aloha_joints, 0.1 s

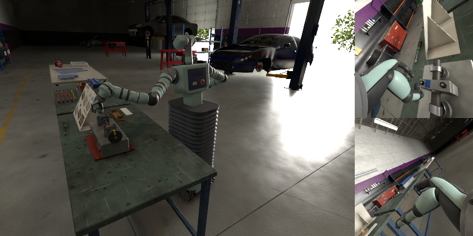R joints -6 73 -24 111 23 35 97, 402 -275 149, 21 98 -5, 98 -20 9, 81, tips 13 -10 103, 18 89 104, 3 90 105. L joints -34 55 73 76 102 -90 1, 119 780 188, 0 0 -100, -84 -54 0, 11, tips 15 -23 90, 14 -56 92, 5 -37 62. Torso joints 229. Base. Camera -1099 1230 666, 66 -64 -38, -69 -72 2
[-0.594, 0.952, 1.272, 1.319, 1.781, -1.577, 0.024, 0.13, 0.015, -0.023, 0.090, 0.014, -0.056, 0.092, 0.005, -0.037, 0.062, -0.109, 1.276, -0.412, 1.941, 0.407, 0.614, 1.701, 1.00, 0.013, -0.010, 0.103, 0.018, 0.089, 0.104, 0.003, 0.090, 0.105, 0.229, 0.000, 0.000, 0.000]

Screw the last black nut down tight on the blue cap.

[-0.607, 0.943, 1.279, 1.351, 1.778, -1.576, 0.040, 0.16, 0.014, -0.020, 0.091, 0.014, -0.059, 0.092, 0.005, -0.037, 0.062, -0.109, 1.276, -0.412, 1.941, 0.407, 0.615, 1.701, 1.00, 0.013, -0.010, 0.103, 0.018, 0.089, 0.104, 0.003, 0.090, 0.105, 0.228, 0.000, 0.000, 0.000]
